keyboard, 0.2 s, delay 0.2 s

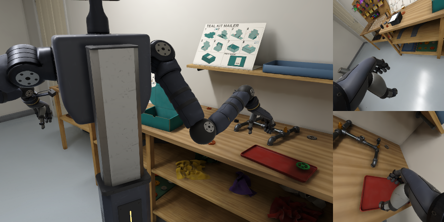R 434 464 1034, -1 100 1, 97 1 25, 72, tips 15 3 124, 21 90 125, 4 90 125, -13 90 122, -28 92 108. L -589 428 1066, 1 100 0, 11 0 -99, 61, tips 15 -9 125, 21 -85 125, 4 -85 125, -13 -86 122, -27 -88 109. Base. Camera 1381, 0 33 94, 100 1 0

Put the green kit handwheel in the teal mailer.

R> d38 f2 s29 e3 x1
